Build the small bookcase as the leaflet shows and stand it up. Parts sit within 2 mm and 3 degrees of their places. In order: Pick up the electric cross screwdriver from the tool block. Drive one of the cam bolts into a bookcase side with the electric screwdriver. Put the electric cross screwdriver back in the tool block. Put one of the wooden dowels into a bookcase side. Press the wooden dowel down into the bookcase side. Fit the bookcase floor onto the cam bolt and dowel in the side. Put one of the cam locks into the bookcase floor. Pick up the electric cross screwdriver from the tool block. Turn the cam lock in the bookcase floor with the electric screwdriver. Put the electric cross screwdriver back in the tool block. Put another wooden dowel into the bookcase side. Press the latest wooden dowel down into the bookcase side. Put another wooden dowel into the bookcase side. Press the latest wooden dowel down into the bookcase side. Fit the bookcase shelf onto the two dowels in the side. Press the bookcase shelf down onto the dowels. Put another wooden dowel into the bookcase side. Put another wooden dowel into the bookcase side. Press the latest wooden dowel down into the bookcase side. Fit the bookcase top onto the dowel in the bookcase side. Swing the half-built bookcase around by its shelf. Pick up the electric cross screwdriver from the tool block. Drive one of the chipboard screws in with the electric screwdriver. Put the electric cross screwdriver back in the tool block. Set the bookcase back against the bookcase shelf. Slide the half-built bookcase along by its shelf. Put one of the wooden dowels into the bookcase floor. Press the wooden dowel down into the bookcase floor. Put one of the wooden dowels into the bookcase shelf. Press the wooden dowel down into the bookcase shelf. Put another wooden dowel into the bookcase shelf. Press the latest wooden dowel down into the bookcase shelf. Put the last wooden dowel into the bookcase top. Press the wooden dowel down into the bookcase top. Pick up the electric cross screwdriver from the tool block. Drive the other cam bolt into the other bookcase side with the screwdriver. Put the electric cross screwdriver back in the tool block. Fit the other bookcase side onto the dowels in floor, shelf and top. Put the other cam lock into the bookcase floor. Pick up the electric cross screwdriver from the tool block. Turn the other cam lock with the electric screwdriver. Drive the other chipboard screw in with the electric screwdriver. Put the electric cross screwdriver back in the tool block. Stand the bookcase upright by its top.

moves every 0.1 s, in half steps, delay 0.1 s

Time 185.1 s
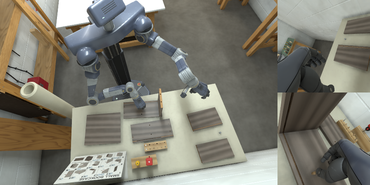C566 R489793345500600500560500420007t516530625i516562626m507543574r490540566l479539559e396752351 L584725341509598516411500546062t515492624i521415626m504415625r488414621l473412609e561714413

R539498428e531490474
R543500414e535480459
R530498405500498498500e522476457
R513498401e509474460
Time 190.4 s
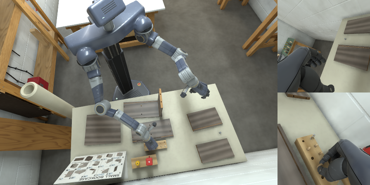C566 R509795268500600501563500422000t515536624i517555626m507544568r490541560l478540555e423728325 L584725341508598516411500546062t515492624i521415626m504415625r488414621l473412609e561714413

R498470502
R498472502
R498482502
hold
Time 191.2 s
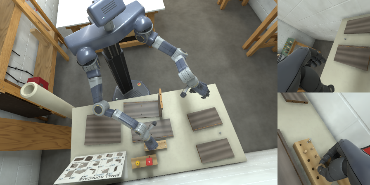C566 R508789271500600500563500422000t515536624i517555626m507544568r490541560l478540555e420727324 L584725341508598516411500546062t515492624i521415626m504415625r488414621l473412609e561714413

R470500577e450528515
R466500589e447536523
R464498596t501505499i500494498e449536529
R464500596t501506499l501500500e454536532
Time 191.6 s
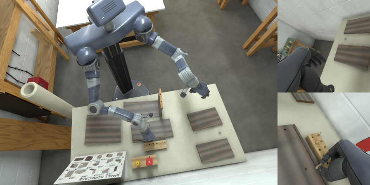C566 R501788289501600500562500422000t515536624i516555626m507544568r490541560l478540555e407735329 L584725342508598516411500546062t515492624i521415626m504415625r488414621l473412609e561714413

R466502595i501493498m500500499r500501499l501501499e460536536
R466506595t501507498i501492497m500500498e463536539
R466512593t501508498r500501498l500501498e466534545
R464520592m500500498e468534549
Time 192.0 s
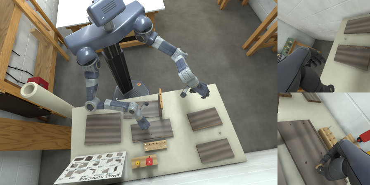C566 R494790309501600500562500422000t515536624i516554626m507544566r490542559l479541554e398743338 L584725341508598516411500546062t515492624i521415626m504415625r488414621l473412609e561714413

R466524591e468532551
R467526587t501507498r500501499e472528550
R474522574e477520541
R479516555t501506498i501494498e486512528
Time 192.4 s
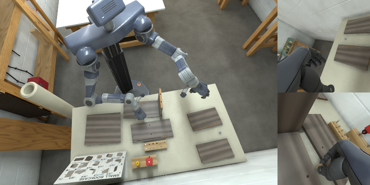C566 R488795328501600500562500422000t515536625i516554626m507544565r490542558l478541553e391749349 L584725342508598516411500546062t515492624i521415626m504415625r488414621l473412609e561714413

R488508530e494506513
R495502511500500500500t501505499i501496499m500500501r500499501l500499501e500502502
Rm500500502r500499502
hold
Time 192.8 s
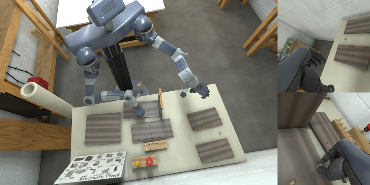C566 R486796331500600500562500422000t515536625i516555626m507544566r490542559l478540553e390750351 L584725341508598516411500546062t515492624i521415626m504415625r488414621l473412609e561714413

Rl501500501
hold
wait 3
R496500499494500499500
R496500499489500495500
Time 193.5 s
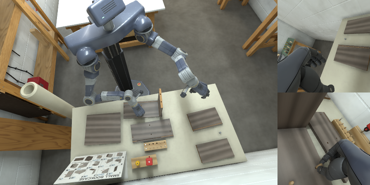C566 R486796331500600498562498422000t515537625i517555626m507544567r490542560l479540554e390750351 L584725341508598516411500546062t515492624i521415626m504415625r488414621l473412609e561714413

R496500499491500493500
R496500501491500495500
hold
hold
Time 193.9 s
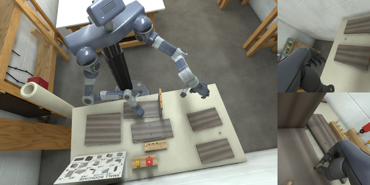C566 R486797331504600492562492422000t515537625i517555626m507544567r490542560l479540554e388750352 L584725341509598516411500546062t515492624i521415626m504415625r488414621l473412609e561714413

hold
R498498500506500499500
R498498500510500501500
R498498500510500501500
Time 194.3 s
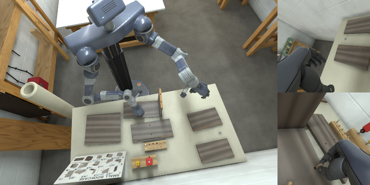C566 R486796331504600496562495422000t515537625i517555626m507544567r490542560l479540554e388749352 L584725341508598516411500546062t515492624i521415626m504415625r488414621l473412609e561714413

R500500500510500501500
hold
R498498500502500500500
R498498502
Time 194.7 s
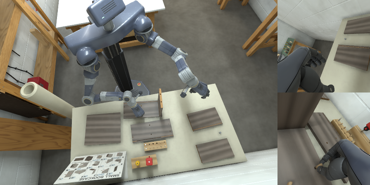C566 R486796330503600501562499422000t515537625i517555626m507544567r490542560l479540554e388749351 L584725341508598516411500546062t515492624i521415626m504415625r488414621l473412609e561714413

hold
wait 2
R498502502
R498506502
R498506502
